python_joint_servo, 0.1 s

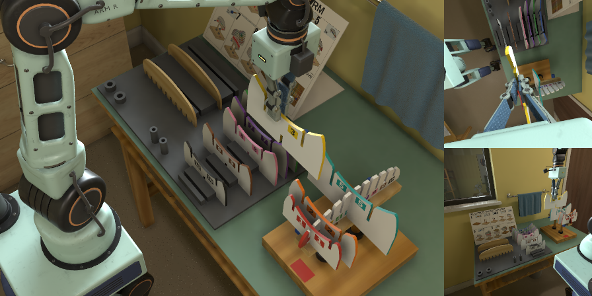R joints -16 4 -31 102 3 75 74, 421 -89 409, 0 1 -100, 100 0 0, 5. Torso joints 377. Base. Camera -65 -584 1195, 36 49 -80, 80 -60 -1
arm.servo_j([-0.286, 0.071, -0.546, 1.779, 0.049, 1.307, 1.297])
arm.gripper.move(0.005)
torso.move(0.377)
base.move(0.000, 0.000, 0.000)

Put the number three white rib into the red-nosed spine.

arm.servo_j([-0.199, 0.127, -0.595, 1.662, 0.071, 1.375, 1.172])
arm.gripper.move(0.000)
